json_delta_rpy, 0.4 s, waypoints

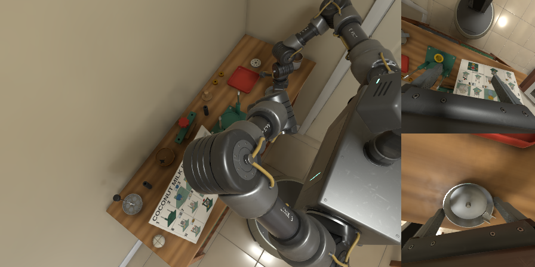R 391 -408 866, 0 0 -100, 37 -93 0, 110. L 325 25 1206, 0 0 -100, -10 100 0, 110. Base. Camera 256 344 1993, 30 -30 -91, -86 -50 -11

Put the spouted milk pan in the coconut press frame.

{"right": {"position": {"x": 0.0, "y": -0.2, "z": 0.2}, "rotation": {"roll": -0.1, "pitch": 0.2, "yaw": 0.1}, "grip": 0.88}, "left": {"position": {"x": 0.0, "y": 0.2, "z": 0.0}, "rotation": {"roll": 0.0, "pitch": 0.0, "yaw": -0.4}}, "base": {"forward": -0.1, "left": 0.0, "turn_left": 0.0}}
